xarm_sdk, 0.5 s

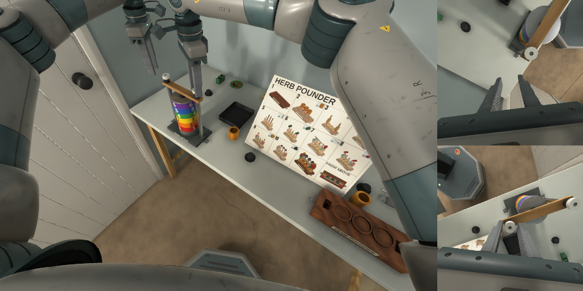R 640 163 264, 0 0 -100, 86 52 0, 37. L 762 366 258, 0 0 -100, -99 -16 0, 41. Base. Head 8 52. Camera 132 13 627, 61 9 -79, 14 -99 0
right.set_servo_cartesian([640.0, 162.9, 263.5, 179.9, 0.1, 121.1])
right.set_gripper_position(243)
left.set_servo_cartesian([761.6, 366.3, 257.6, -179.8, 0.0, -81.0])
left.set_gripper_position(269)
base.move(0.0, 0.0, 0.0)
head.move(8.1, 52.0)

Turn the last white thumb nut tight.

right.set_servo_cartesian([639.7, 162.9, 263.6, 179.9, 0.0, 191.1])
left.set_servo_cartesian([761.5, 366.4, 257.6, -179.8, 0.0, -81.0])
base.move(-0.1, 0.1, 0.0)
